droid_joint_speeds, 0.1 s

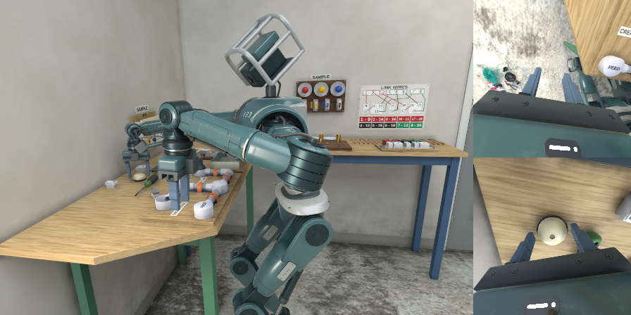R joints 87 29 -92 57 -90 86 -68, 603 -233 876, 0 0 -100, -99 -11 0, 71. L joints 89 90 -69 124 -80 103 -163, 325 385 1001, 5 -2 -100, -31 -95 0, 42. Torso joints 342. Base. Camera 220 1024 1277, -5 -96 -26, -100 7 -4

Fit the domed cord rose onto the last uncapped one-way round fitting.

[0.00, 0.00, 0.00, 0.00, 0.00, 0.00, 0.00, 0.35, 0.00, 0.00, 0.00, 0.00, 0.00, 0.00, 0.00, 0.61, 0.000, 0.000, 0.000, 0.00]
